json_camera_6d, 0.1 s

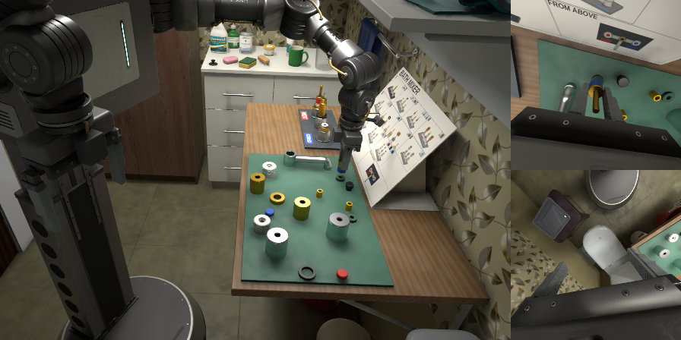R -241 39 537, -4 82 58, 44 -50 74, 110. L 262 -22 1111, -3 82 57, 0 57 -82, 26. Base. Camera 1561, 4 -82 -58
{"right": {"position": [-0.241, 0.039, 0.537], "rotation": [-0.895, -0.284, 0.343, 0.444, -0.504, 0.740], "gripper": 0.110}, "left": {"position": [0.262, -0.022, 1.111], "rotation": [0.999, 0.030, 0.016, -0.004, 0.572, -0.820], "gripper": 0.026}, "base": [0.000, 0.000, 0.000]}

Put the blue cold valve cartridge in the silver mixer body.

{"right": {"position": [-0.241, 0.039, 0.537], "rotation": [-0.895, -0.284, 0.344, 0.444, -0.504, 0.740], "gripper": 0.110}, "left": {"position": [0.261, -0.061, 1.117], "rotation": [0.999, 0.032, 0.017, -0.004, 0.572, -0.820], "gripper": 0.017}, "base": [0.000, 0.000, 0.000]}
